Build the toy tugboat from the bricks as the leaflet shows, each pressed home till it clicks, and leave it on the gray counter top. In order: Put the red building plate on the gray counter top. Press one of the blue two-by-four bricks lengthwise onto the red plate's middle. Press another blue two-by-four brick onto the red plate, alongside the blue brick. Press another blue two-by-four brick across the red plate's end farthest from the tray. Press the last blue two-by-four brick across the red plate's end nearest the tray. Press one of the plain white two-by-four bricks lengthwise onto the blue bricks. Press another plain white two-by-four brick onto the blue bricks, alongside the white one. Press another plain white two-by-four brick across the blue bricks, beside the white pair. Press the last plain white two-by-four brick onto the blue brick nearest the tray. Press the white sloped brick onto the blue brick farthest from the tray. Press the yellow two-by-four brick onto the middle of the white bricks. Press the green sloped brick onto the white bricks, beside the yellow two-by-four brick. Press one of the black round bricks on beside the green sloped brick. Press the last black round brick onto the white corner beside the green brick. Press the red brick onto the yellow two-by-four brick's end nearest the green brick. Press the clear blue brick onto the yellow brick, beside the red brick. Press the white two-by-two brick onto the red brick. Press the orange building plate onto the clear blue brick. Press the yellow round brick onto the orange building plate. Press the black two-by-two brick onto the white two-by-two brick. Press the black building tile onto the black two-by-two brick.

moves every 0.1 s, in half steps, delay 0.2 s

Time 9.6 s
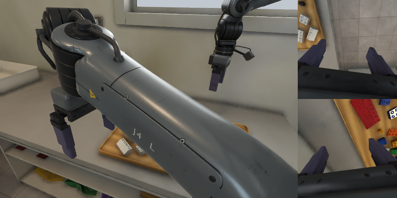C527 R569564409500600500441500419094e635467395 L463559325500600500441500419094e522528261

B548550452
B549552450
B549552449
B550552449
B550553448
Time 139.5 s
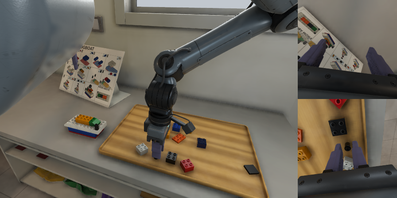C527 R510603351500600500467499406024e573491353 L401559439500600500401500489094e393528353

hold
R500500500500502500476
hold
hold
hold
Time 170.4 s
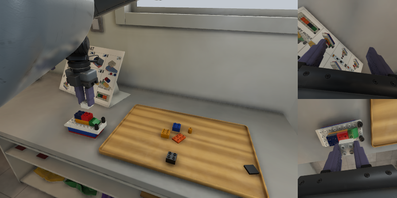C527 R441576386500600500595500469030e507476388 L401559439500600500401500489094e393527353

hold
hold
R500500500
R500502500
R500506500
R500512500
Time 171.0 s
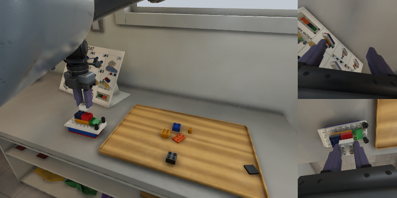C527 R440578387500600500595500469030e507477387 L401559439500600500401500489094e393527353

R500514500
R500514500
R500516500
R500516500
R500514500
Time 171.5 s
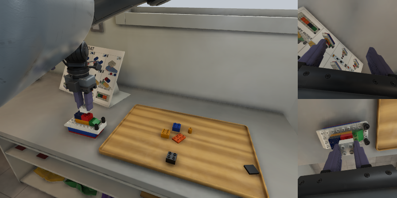C527 R440581387500600500595500469030e506480387 L401559439500600500401500489094e393527353

R500512500
R500508500
R500506500
R500506500
hold
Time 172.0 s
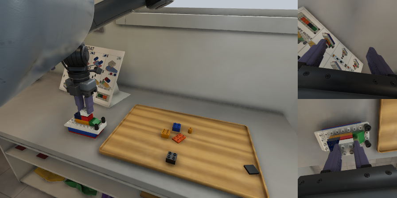C527 R440584387500600500595500469030e506481387 L401559439500600500401500489094e393527353

hold
R502514498
R502524496
hold
R504518497
hold
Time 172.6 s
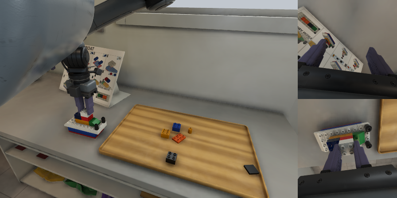C527 R440585387499600500595501469030e505482387 L401559440500600500401500489094e393527353

hold
R502510498500500498500
R500502500500500498510
R500500500500500498507
hold
R500500500500500500500
hold
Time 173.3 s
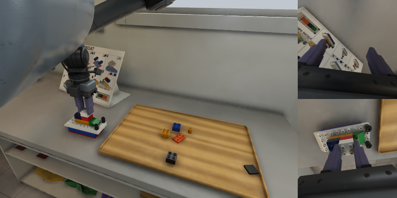C527 R440585387500600500595500470030e505482387 L401559439500600500401500489094e393527353

hold
hold
hold
R502480500
R510460499500502500500
R545460496500508500500
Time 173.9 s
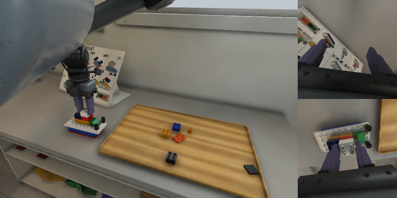C527 R440585387500600500595500470037e506481387 L401559439500600500401500489094e393527353

R582476488500512500500
R603494485500516500500e598486488
R604510487500518500500
R604518487498518500500
R607520485498516500500
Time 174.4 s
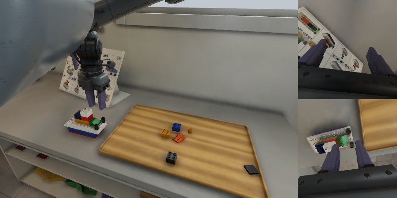C527 R458578384500600501592501460037e527477385 L401559439500600500401500489094e393527353

R609518486500516498500
R607516485500518500503e593500451
R605518485500518500500e592498445
R604518487500518500500e588496439
R606518487500516500500
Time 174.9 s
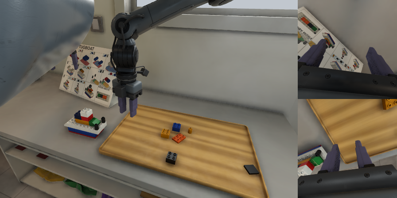C527 R491583381500600500583500444037e554478373 L401559439500600500401500489094e393527353

R606518487500516500500
R603520485500518500500
R597520486500516500500
R588524489500514498500
R576528490500512498500
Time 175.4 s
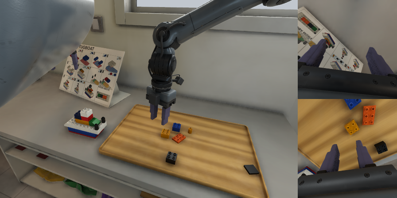C527 R519589377499600500573501431040e576478352 L401559439500600500401500489094e393527353

R551534492500508500500
R531534498500506500500
R512522500
hold
hold
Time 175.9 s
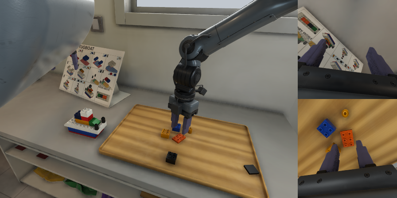C527 R532596376500600500567500426040e580480345 L401559439500600500401500489094e393527353

hold
R498512500
R498524500
R500532500
R500534500
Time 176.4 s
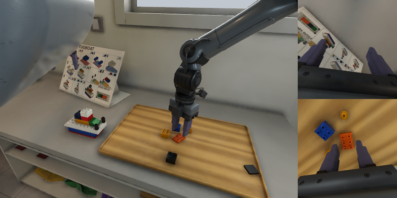C527 R531600376500600500567500426040e579481346 L401559439500600500401500489094e393527353

R500532500
R500524500
R502512500
hold
hold
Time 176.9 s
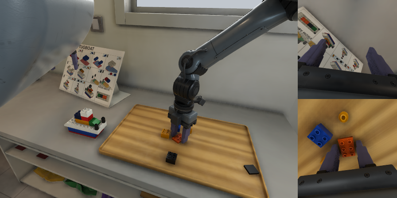C527 R532606376500600500567500426040e577484348 L401559439500600500401500489094e393527353

R500500502500500500477
hold
hold
hold
hold
hold
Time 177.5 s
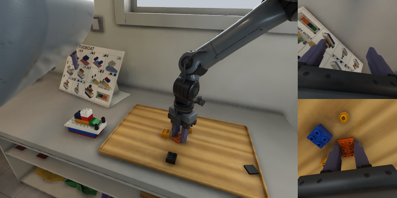C527 R532606376500600500567500426031e577484348 L401559439500600500401500489094e393527353

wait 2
R498480500
R494460499500502500500
R469448504500510500500
R440444511500518500500
R416454513498524500500
R405468514498528500500
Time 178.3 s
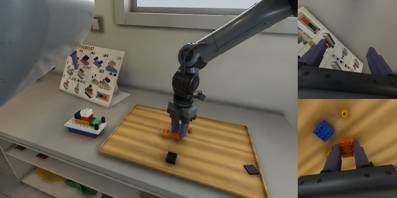C527 R525596377500600500562500421031e577481349 L401559439500600500401500489094e393527353

R401476514500528500500
R399478513500530500500
R401480516500530500500e431504568
R399480515500530500500e425502565
R401478516500530500500e420504558
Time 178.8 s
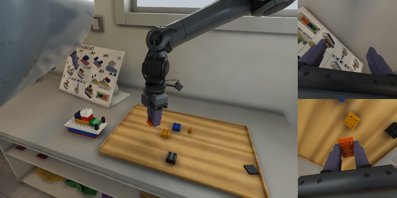C527 R501589380500600500541500409031e561484367 L401559439500600500401500489094e393527353

R401478514500530500500e419504552
R401478516500530500500
R399478515500530500500
R399478513500530502500e402482540
R401478514500530502500e403476534
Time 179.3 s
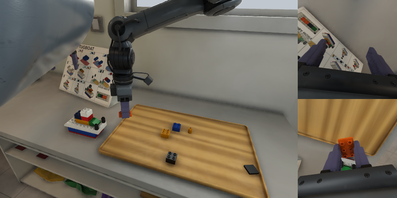C527 R473583384500600500514500401031e537485381 L401559439500600500401500489094e393527353

R403478516500530500500e406476526
R403480514500530500500e403476520
R409482515500528500500e408482512
R418486514500524500500e423500504
R428498511500520500500e434508500
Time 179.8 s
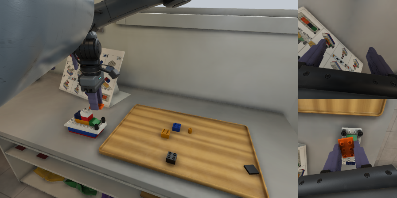C527 R444577388500600500483500402031e511478387 L401559439500600500401500489094e393527353

R443508507500518500500
R463516505502512500500
R483522504
R496516501
hold
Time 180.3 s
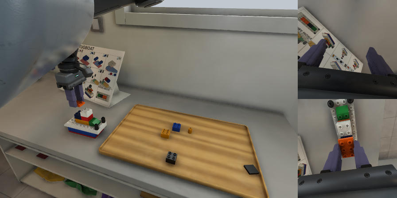C527 R431579390500600500470500405031e497482387 L401559439500600500401500489094e393527353

hold
hold
R500506500
R500512500
R500516500
R502516500
